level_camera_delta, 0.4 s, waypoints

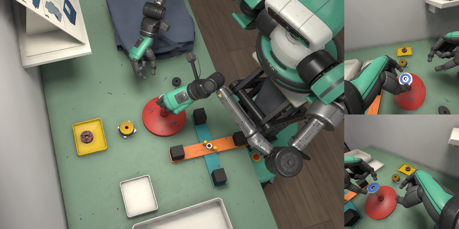R -32 1191 713, 31 82 -48, -84 0 -55, 12, tips 15 27 124, 15 64 125, 6 44 74, -10 40 66, -21 39 59. L 35 1195 619, -24 90 37, 84 0 54, 25, tips 15 -19 125, 15 -74 126, 6 -44 74, -10 -40 66, -21 -39 60. Camera 1369, 4 91 42, 100 -5 0

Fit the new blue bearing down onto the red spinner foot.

R520500477499500499491t500506500i501493500m500500500r500500500l500500500 L503499493502500501487t500492500i500512500m500500500r500500500l501500500
